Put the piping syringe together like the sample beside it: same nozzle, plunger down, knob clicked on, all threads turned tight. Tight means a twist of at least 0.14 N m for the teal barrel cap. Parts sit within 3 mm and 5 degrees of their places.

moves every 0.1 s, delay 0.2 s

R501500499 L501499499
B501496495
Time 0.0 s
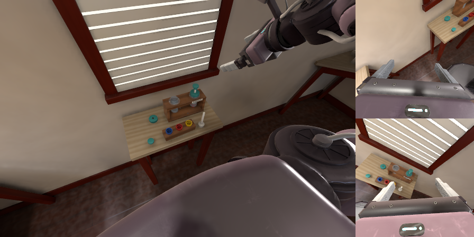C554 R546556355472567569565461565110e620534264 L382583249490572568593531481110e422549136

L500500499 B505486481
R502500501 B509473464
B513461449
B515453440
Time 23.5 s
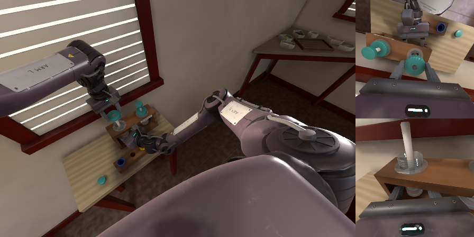C554 R428660346419531550553500585058e540588328 L429626345500600500436500423054e423538271

L500500497
hold
hold
hold
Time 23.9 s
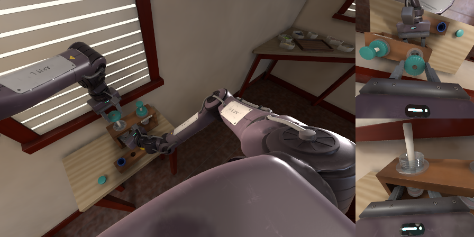C554 R428660346419531550553500585058e540588329 L429626345500600500436500423054e423538272

L499500497
hold
L500500498
hold
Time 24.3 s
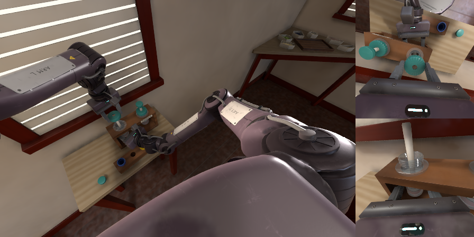C554 R428660346419531550553500585058e540588329 L429626345500600500436500423054e423539272

hold
L500505497
L499510497
L499515498
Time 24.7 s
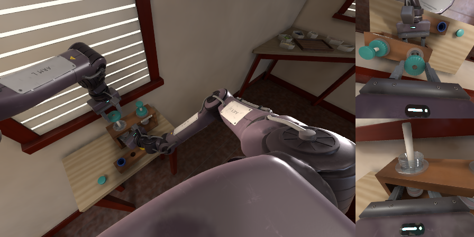C554 R428660346419531550553500585058e540588329 L429628345500600500436500423054e423539272

L500517498
L501520498
L500519498
L500516497
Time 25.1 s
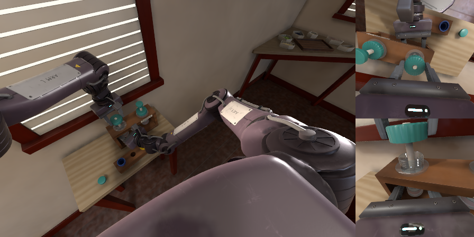C554 R428660346419531550553500585058e540588329 L429635345500600500436500423054e424544273

L500511498
L500507498
L500505497
hold
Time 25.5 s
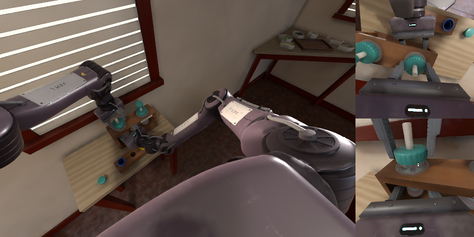C554 R428660346419531550553500585058e540588329 L429641345500600500436500423054e424548273

hold
hold
R500500499501499500483 L500503497500513500490e504506501
L500503497500528500500
L500503497500541500500
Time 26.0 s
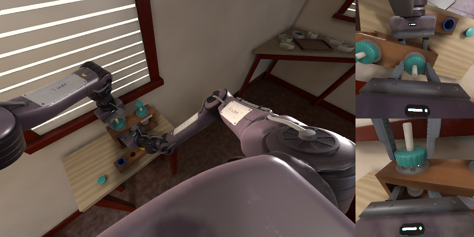C554 R427660346419531550552500585058e540589329 L429641345500600500434500425054e424548274

R499499499 L500502497500550500500
L500502497500553500500
L501502497500554500500e505499501
L501502497500554500500e504505501
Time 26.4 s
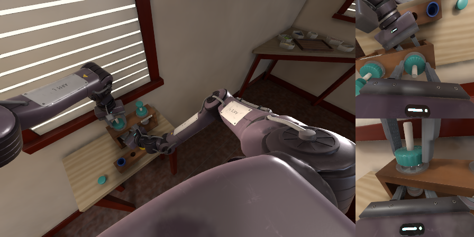C554 R427660346419531549552500585044e540589329 L429641345500600500401500489053e425545274

L501502497500554500500e501506502
L501502497500554500500e504506501
L501502497500554500500
L501502497500555500500e503502502
